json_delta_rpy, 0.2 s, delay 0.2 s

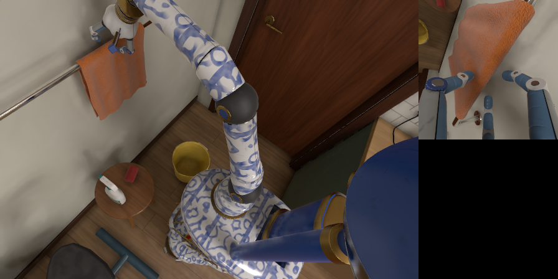R 657 -57 1277, 53 0 -85, 85 -1 53, 59, tips 0 -38 146, 32 19 147, -32 19 147. Camera 154 325 1810, 12 -48 -87, -81 -56 20

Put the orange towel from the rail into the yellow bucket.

{"arm": {"position": {"x": 1.2, "y": -0.2, "z": -2.1}, "grip": 0.31, "thumb": {"thumb_x": 0.0, "thumb_y": 3.0, "thumb_z": 0.0}, "index": {"index_x": -2.0, "index_y": -0.7, "index_z": -0.6}, "middle": {"middle_x": 2.0, "middle_y": -0.7, "middle_z": -0.6}}}
